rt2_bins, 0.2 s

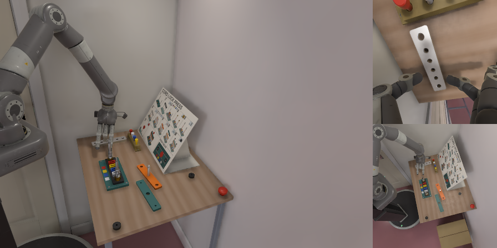R 536 68 825, -5 9 -99, -73 -68 -3, 52, tips 0 -40 164, 30 121 160, 0 36 162, -30 124 157. Base. Camera -228 -884 1543, 77 45 -46, 54 -84 9

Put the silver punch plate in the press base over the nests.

0 132 127 126 121 124 150 174 128 129 130 128 127 129 128 125 128 128 127 128 128 128 128
